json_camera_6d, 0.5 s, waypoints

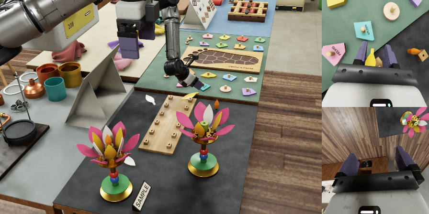R -49 -143 809, 5 83 55, 31 -54 78, 94. L 177 -115 1778, 67 39 63, 45 46 -76, 40. Base. Camera 975, -5 -83 -55
{"right": {"position": [-0.049, -0.143, 0.809], "rotation": [-0.951, -0.131, 0.281, 0.306, -0.539, 0.785], "gripper": 0.094}, "left": {"position": [0.177, -0.115, 1.778], "rotation": [0.593, -0.795, -0.132, 0.451, 0.463, -0.763], "gripper": 0.040}, "base": [0.000, 0.000, 0.000]}

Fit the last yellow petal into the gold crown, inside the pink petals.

{"right": {"position": [-0.049, -0.143, 0.809], "rotation": [-0.951, -0.131, 0.281, 0.306, -0.539, 0.785], "gripper": 0.094}, "left": {"position": [0.183, -0.109, 1.789], "rotation": [0.599, -0.787, -0.150, 0.441, 0.480, -0.759], "gripper": 0.040}, "base": [0.000, 0.000, 0.000]}
